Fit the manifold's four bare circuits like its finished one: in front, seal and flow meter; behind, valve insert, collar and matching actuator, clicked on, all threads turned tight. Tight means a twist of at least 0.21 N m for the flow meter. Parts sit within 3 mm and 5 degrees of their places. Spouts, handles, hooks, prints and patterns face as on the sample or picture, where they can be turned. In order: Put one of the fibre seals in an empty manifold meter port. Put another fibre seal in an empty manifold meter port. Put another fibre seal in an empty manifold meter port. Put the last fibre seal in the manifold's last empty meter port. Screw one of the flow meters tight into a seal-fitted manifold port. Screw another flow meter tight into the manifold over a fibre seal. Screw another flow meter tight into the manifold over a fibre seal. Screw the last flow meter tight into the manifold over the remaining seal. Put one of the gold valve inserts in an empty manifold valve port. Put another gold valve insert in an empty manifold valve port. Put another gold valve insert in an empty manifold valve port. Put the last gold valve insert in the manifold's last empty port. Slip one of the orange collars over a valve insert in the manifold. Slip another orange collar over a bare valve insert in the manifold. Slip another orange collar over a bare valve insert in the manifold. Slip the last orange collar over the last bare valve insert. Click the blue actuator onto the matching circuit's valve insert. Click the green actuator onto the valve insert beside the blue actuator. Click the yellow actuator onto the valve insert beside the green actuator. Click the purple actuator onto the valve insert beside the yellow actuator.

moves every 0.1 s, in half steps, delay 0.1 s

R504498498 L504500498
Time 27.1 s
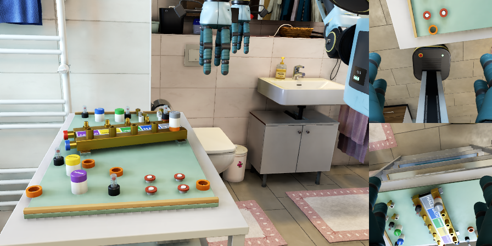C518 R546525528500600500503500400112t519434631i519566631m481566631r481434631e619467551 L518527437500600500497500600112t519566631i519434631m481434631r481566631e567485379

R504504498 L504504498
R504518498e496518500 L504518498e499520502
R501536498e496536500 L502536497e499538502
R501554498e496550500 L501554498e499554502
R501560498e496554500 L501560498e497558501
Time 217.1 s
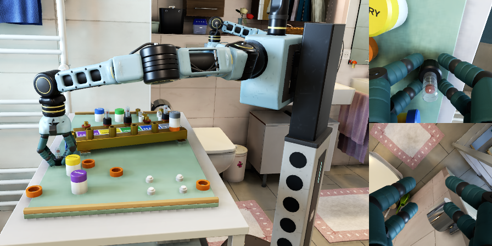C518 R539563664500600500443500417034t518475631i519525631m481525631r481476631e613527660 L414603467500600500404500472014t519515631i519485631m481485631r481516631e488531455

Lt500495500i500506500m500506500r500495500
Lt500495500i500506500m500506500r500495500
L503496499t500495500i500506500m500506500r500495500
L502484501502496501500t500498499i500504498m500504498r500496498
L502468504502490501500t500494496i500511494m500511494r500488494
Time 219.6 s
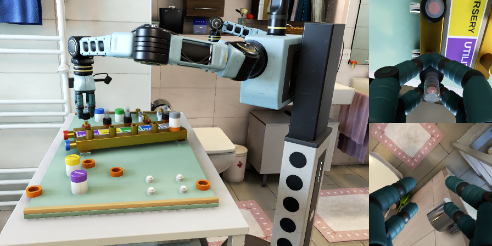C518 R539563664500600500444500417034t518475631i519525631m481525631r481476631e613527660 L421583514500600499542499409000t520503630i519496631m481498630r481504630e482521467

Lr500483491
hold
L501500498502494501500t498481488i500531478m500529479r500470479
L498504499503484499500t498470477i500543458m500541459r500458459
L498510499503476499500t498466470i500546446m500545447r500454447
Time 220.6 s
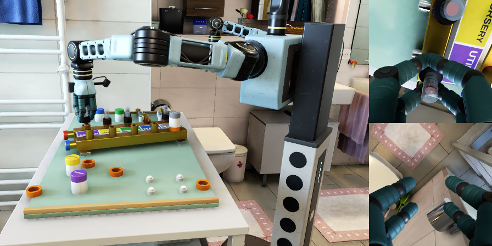C518 R539563664500600500444500417034t518475631i519525631m481525631r481476631e613527660 L421587514500600500556500417000t520500628i519495631m481498630r481504631e481522467

L504510500500506500500i500549438m500545442
L504506500500520500500
L504502500500542500500i500549437
L504502500500568500500
L504502500500594500500
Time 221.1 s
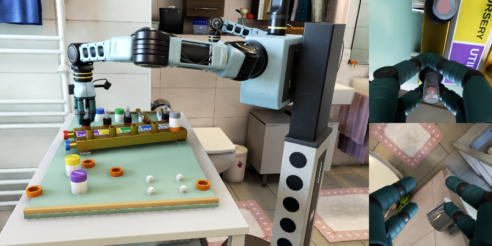C518 R539563664500600500444500417034t518475631i519525631m481525631r481476631e613527660 L421588514500600500544500410000t521500627i519494632m481499629r481504631e481523467

L504502500500616500500e498500503
L504502500500630500500m500544443
L503500499500638500500r500452439
L504500498500640500500
L504500498500640500500m500544444
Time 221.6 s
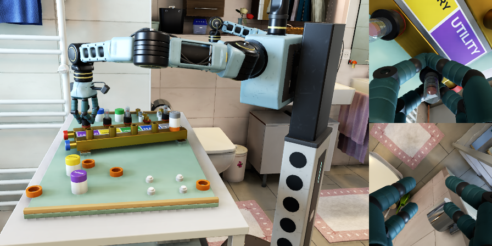C518 R539563664500600500443500417034t518475631i519525631m481525631r481476631e613527660 L421588514500600500462500408000t521500627i519493632m481500629r481506632e481524467

L503502499500640500500
L503500499500640500500r500451438e497502505
L501500498499640502500
L501500498499640502500
L501500498500638500500
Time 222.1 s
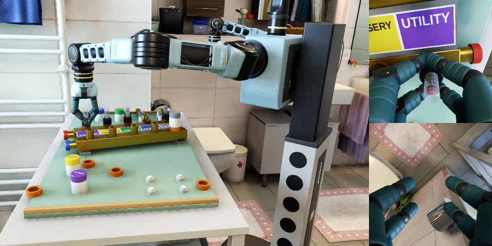C518 R539563664500600500443500417034t518475631i519525631m481525631r481476631e613527660 L421588514500600500401500484000t521500627i519493632m481500629r481507632e481525467

L501500498500638500500e497498505
L500500500500638500500r500450437
L500500500500640500500
L500500500500640500500t497468471
L500500500500640500500
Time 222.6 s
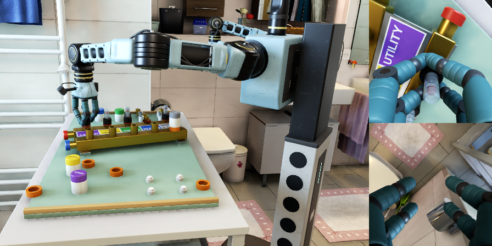C518 R539563664500600500444500417034t518475631i519525631m481525631r481476631e613527660 L421588513500600500433500574000t521500627i519493632m481502628r481507632e481525467

L500500500502640501500m500542446
L501500503502640501500
L501500503500638500500e501498503
L501500503500638500500
L501500503500640500500
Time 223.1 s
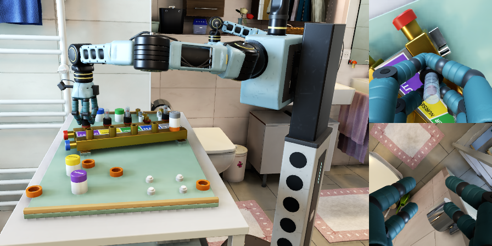C518 R539563664500600500444500417034t518475631i519525631m481525631r481476631e613527660 L421589513500600500527500596000t520500627i519493632m481502628r481508632e481526466

L502500504500640500500
L502500504500640500500m500542447
L503500502500640500500r500449436
L503500502500640500500e497498505
L505500503500638500500
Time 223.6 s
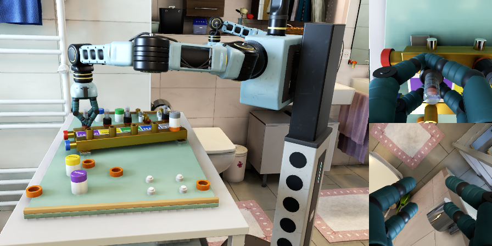C518 R539563664500600500444500417034t518475631i519525631m481525631r481476631e613528660 L421589513500600500596500529000t520500627i519493632m481502627r481509633e481526466

L505498503500628500500
L505500503500608500500
L506500501498578499500
L506498501498546499500
hold
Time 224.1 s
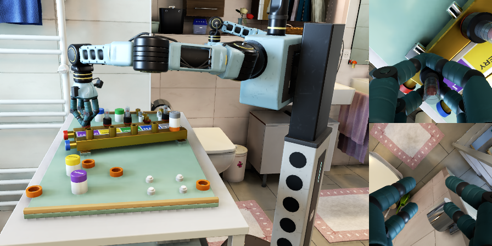C518 R539563664500600500443500418034t518475631i519525631m481525631r481476631e613528660 L421589514500600500588500453000t520500627i519493632m481502627r481509633e481526466

L504498500500506500500
hold
hold
Lt498469472i500550438m500541448r500449437
L506500501500494500500t498477482i500544457m500534466r500454456
L506500501500474500500t499497497i500520486m500509492r500479485
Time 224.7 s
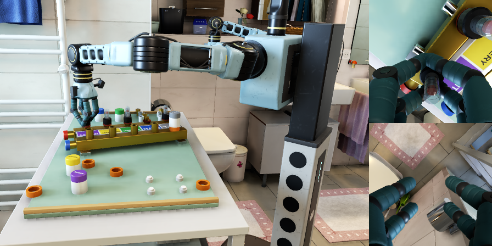C518 R539563664500600500443500418034t518475631i519525631m481525631r481476631e613528660 L421589514500600500585500448000t520500627i519493632m481502627r481509633e481527466

L506500501500450500500t499513503i500495498m500486503r500503497
L504498500500414500500t499514504i500492499m500484504r500506498
L504498500500386500500t499513504
L504498500500366500500t499508502i500491501m500488503e500490504
L503498499500360500500t499503501i500495501m500494502
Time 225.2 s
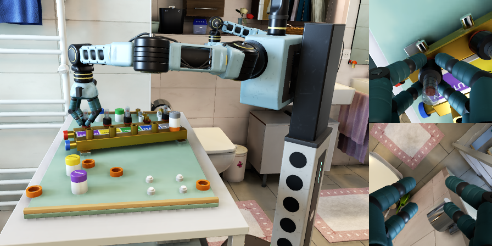C518 R539563664500600500443500417034t518475631i519525631m481525631r481476631e613528660 L421589514500600500600500497011t519514631i519487631m481488631r481514631e481527466

L502498501500358500500t499501500i500499500m500498500
L501498498500356500500
L503498499500356500500
L503498499500356500500
L503498499499356502500
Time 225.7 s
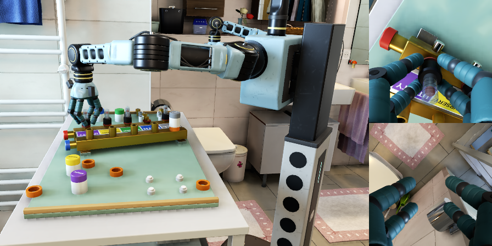C518 R539563664500600500444500417034t518475631i519525631m481525631r481476631e613528660 L421589514500600500554500584015t518515631i519484631m481485631r481515631e481526467

L503498499499356502500
L503500499500356500500e496494507
L503500499500356500500
L500498500500358500500
L503498499500358500500
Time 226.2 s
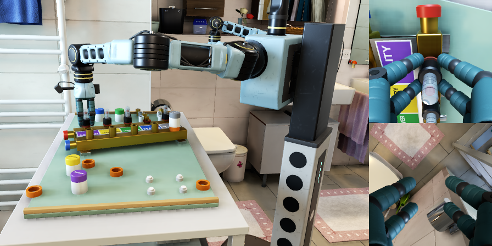C518 R539563664500600500444500417034t518475631i519525631m481525631r481476631e613527660 L421589514500600500455500589015t518515631i519484631m481485631r481515631e481525467

L503498499500356500500
L503498499500356500500e500492504
L503500499500356500500
L503498499500356500500
L503498499500356500500
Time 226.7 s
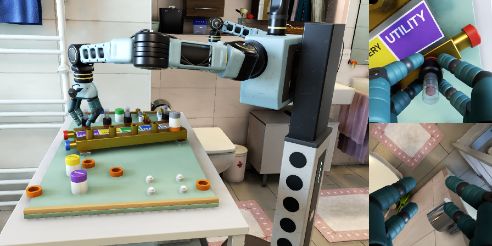C518 R539563664500600500443500417034t518475631i519525631m481525631r481476631e613527660 L421589514500600500400500507015t518515631i519484631m481485631r481515631e481524467

L501498498500356500500
L501500498500356500500
L501500498500356500500
L503498499500356500500e500492504
L503498499500356500500
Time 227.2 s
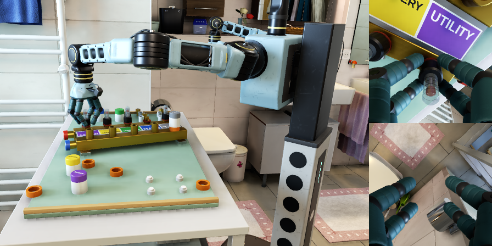C518 R539563664500600500443500417034t518475631i519525631m481525631r481476631e613527660 L421589514500600500444500417015t518515631i519484631m481485631r481515631e481524467

L503498499500358500500
L503498499500360500500
L503498499500372500500
L503498499500392500500
L503498499500430500500
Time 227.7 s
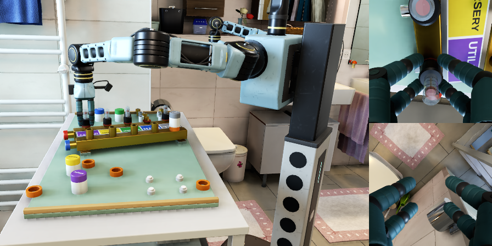C518 R539563664500600500444500417034t518475631i519525631m481525631r481476631e613527660 L421589514500600500538500407015t518515631i519484631m481485631r481515631e481523467

L503498499500464500500
hold
hold
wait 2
Lt500496500i500505500m500505500r500496500
hold
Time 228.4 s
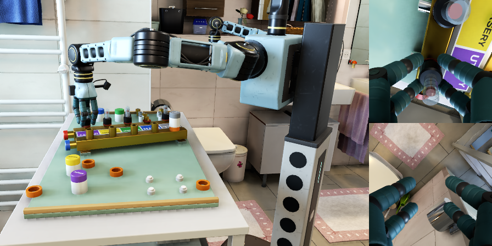C518 R539563664500600500443500417034t518475631i519525631m481525631r481476631e613527660 L421589514500600500558500419015t518515631i519484631m481485631r481515631e481524467

Lt500496500r500496500
L501498498502504501500t500496500i500505500m500505500r500496500
L500498500502522501500t500496500i500505500m500505500r500501500
L502498501500548500500t500496500i500505500m500505500r500501500
L503498499500584500500t500499500i500505500m500505500e500494504
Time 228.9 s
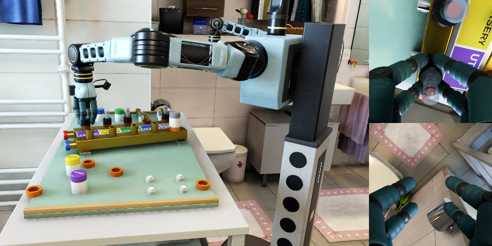C518 R539563664500600500443500417034t518475631i519525631m481525631r481476631e613527660 L421589514500600500555500417003t518510631i519490631m481491631r481511631e481524467

L503500499499614502500t500484492i500524487m500523487r500474487
L503500499499632502500t500470479i500541463m500541464r500455464
L504498498500640500500t500462466i500547440m500546442r500450443
L503496499500644500500t499467470i500545443m500542446r500454446
L501496498500644500500t499469472
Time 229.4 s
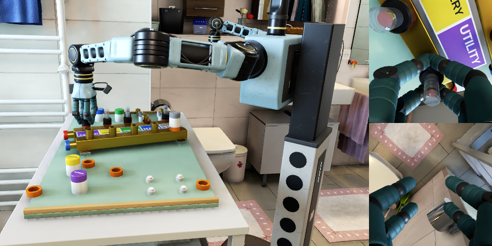C518 R539563664500600500443500417034t518475631i519525631m481525631r481476631e613528660 L421589514500600500481500402000t520501627i519496630m481499629r481505629e481524467

L501496498499644502500t498470474
L501496498499644502500i500546442e497498505
L501496498499644502500
L501496498500644500500
L500496500500644500500
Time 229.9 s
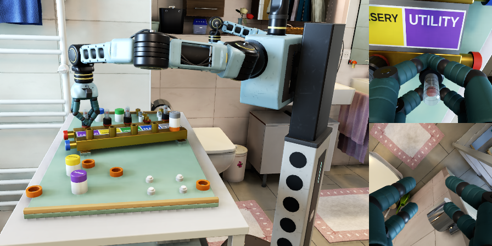C518 R539563665500600500443500417034t518475631i519525631m481525631r481476631e613527660 L421589514500600500406500467000t520501626i519495631m481500628r481505629e481524467

L500496500500644500500i500547441r500454445
L500496500499644502500
L500496500499644502500i500547440
L500496500500644500500m500542447e500496504
L500496500500644500500
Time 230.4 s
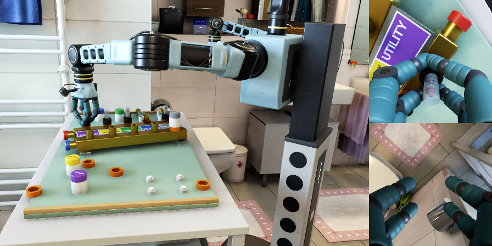C518 R539563664500600500444500417034t518475631i519525631m481525631r481476631e613527660 L421589513500600500423500564000t520500626i519494631m481500628r481506630e481526467

L502496501500644500500
L502496501502644501500
L502496501500644500500
L502496501500646500500
L502496501500646500500r500453444
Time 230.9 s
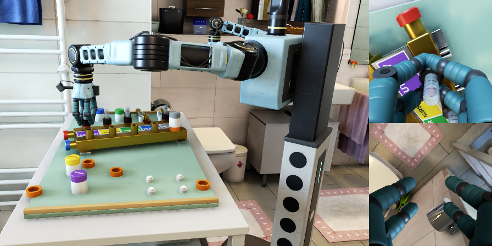C518 R539563664500600500444500417034t518475631i519525631m481525631r481476631e613527660 L421589513500600500516500599000t520500626i519494631m481500628r481506630e481526466

L503496502500644500500e497500505
L503496502500644500500r500453443
L503496502500644500500
L503496502500644500500
L503496502500642500500m500540451e501498503
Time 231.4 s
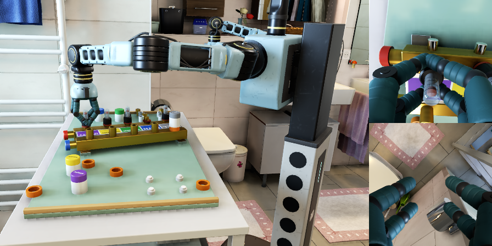C518 R539563664500600500444500417034t518475631i519525631m481525631r481476631e613527660 L421589513500600500593500536000t520500626i519494631m481502627r481507630e481526466

L503498502500628500500
L504498500500608500500
L504496500500572500500
Lr500452442
hold
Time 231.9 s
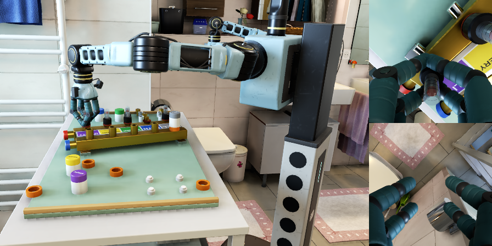C518 R539563664500600500443500418034t518475631i519525631m481525631r481476631e613528660 L421589514500600500588500453000t520500626i519494631m481502627r481508631e481527466

Lr500452441
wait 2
L504496500500498500500t499473478i500546447m500537457r500453448
L504496500500494500500t499487492i500532474m500522482r500467474
L504496500500476500500t499507502i500504495m500495500r500494495
L504496500500450500500t499515505i500491500m500483505r500506500
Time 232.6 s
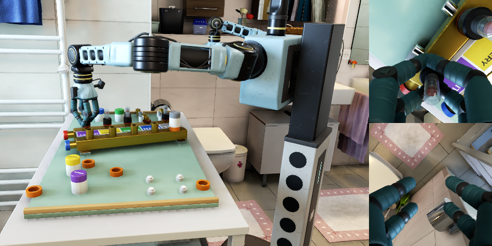C518 R539563664500600500444500417034t518475631i519525631m481525631r481476631e613528660 L421589514500600500585500448000t520501626i519494631m481502626r481509632e481527466

L504496500500416500500t499514505r500506500
L504496500500386500500t499512504i500489502m500484505r500509502
L503498499500366500500t499505501m500490502r500507501e496494507
L503500499500360500500t499501500i500498500m500497500r500503500
L501500498500358500500t500499500r500500499
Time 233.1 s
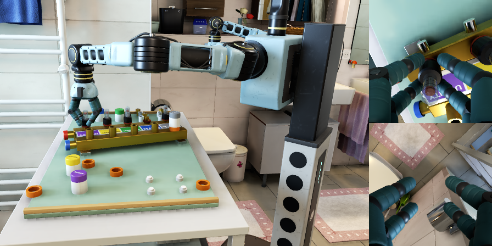C518 R539563664500600500443500417034t518475631i519525631m481525631r481476631e613528660 L421589514500600500600500506015t519516631i519485631m481484631r481515631e481527466

L503500499499356502500m500502500r500499500
L503498499499356502500r500499500
L503498499500356500500m500501500
L503498499502356501500e497494505
L503498499502356501500
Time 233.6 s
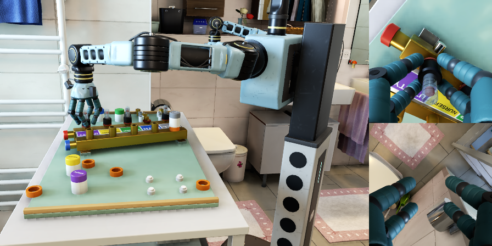C518 R539563664500600500443500417034t518475631i519525631m481525631r481476631e613527660 L421589514500600500546500589014t519515631i519484631m481485631r481515631e481526467

L503498499500356500500
L503498499500356500500
L503498499500356500500
L503498499500356500500e500492504
L501498498500358500500
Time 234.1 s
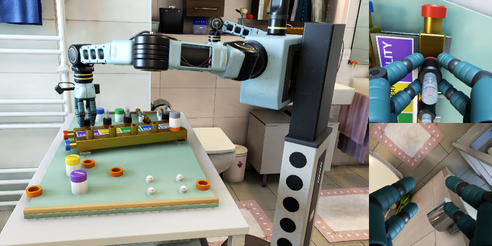C518 R539563664500600500443500417034t518475631i519525631m481525631r481476631e613527660 L421589514500600500447500584014t519515631i519484631m481485631r481515631e481526466

L501498498500358500500
L501498498500356500500
L503498499500356500500
L503500499500356500500
L503500499500356500500
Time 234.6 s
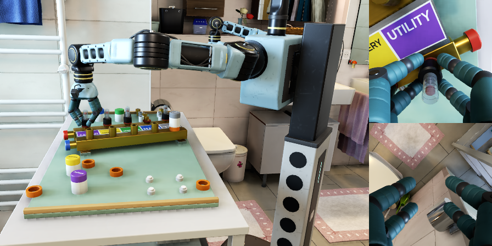C518 R539563664500600500443500417034t518475631i519525631m481525631r481476631e613528660 L421589514500600500400500497014t519515631i519484631m481485631r481515631e481525467

L503498499500356500500e499490506
L503498499500356500500
L502498501500356500500
L503498499502356501500
L503498499502356501500
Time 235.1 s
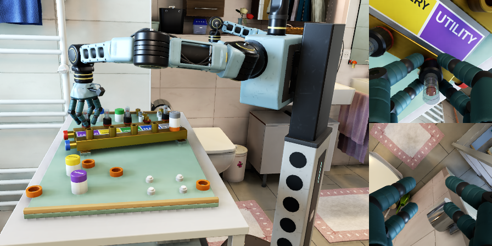C518 R539563664500600500444500417034t518475631i519525631m481525631r481476631e613527660 L421589514500600500452500412014t519515631i519484631m481485631r481515631e481524467

L501498498500360500500
L501498498500374500500
L503498499500394500500
L503498499500430500500
L503498499500462500500
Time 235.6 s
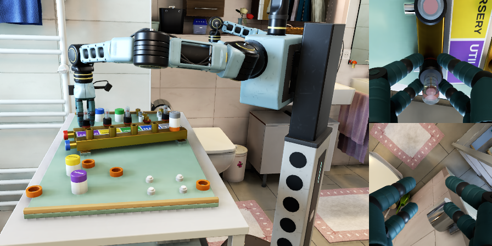C518 R539563664500600500443500417034t518475631i519525631m481525631r481476631e613527660 L421589514500600500544500410014t519515631i519484631m481485631r481515631e481524467

hold
hold
hold
hold
L503500499502502501500t500495500i500505500m500505500r500495500
hold
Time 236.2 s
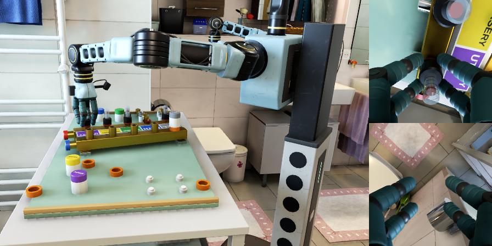C518 R539563664500600500443500417034t518475631i519525631m481525631r481476631e613527660 L421589514500600500558500418014t519515631i519484631m481485631r481515631e481524467

Lt500495500i500505500m500505500r500495500
L503498499500504500500t500495500i500505500m500505500r500495500
L503498499500522500500t500495500i500505500m500505500r500499500e500492504
L503498499500548500500t500495500i500505500m500505500
L503498499500584500500t500499499m500501499r500498499
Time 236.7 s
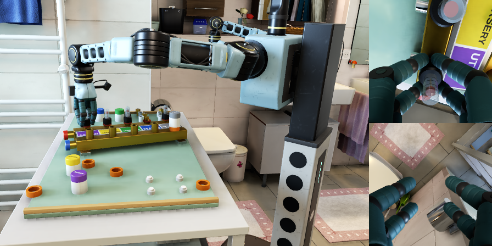C518 R539563664500600500443500417034t518475631i519525631m481525631r481476631e613527660 L421589514500600500552500414000t519508632i519491631m481491632r481511632e481524467

L503498499500614500500t500483490i500525485m500525485r500472485
L503498499500632500500t500469477i500543462m500542462r500454462
L503498499499640502500t499462465i500548440m500547442r500451442
L503496499499642502500t499466469i500546443m500544446r500454444
L503496499499644502500t498468471i500546442
